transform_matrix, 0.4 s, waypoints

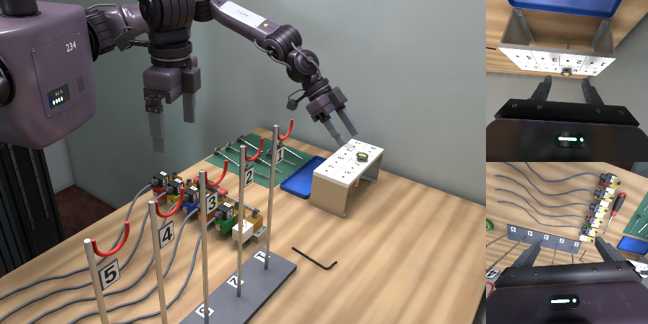R 487 -157 302, 0 0 -100, 0 100 0, 110. L 769 229 151, 67 -23 -71, 33 94 0, 60. Base. Camera 796 -762 640, -25 82 -51, 95 30 2
right matrix: -1.000 0.000 -0.002 0.487 0.000 1.000 -0.001 -0.157 0.002 -0.001 -1.000 0.302; gripper: 0.110
left matrix: -0.668 0.333 0.666 0.769 0.237 0.943 -0.233 0.229 -0.705 0.002 -0.709 0.151; gripper: 0.060
base: 0.000 0.000 0.000

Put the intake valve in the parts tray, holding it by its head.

right matrix: -1.000 0.000 -0.001 0.487 0.000 1.000 0.000 -0.158 0.001 0.000 -1.000 0.302
left matrix: -0.474 0.340 0.812 0.809 0.170 0.940 -0.295 0.211 -0.864 -0.001 -0.504 0.117; gripper: 0.048
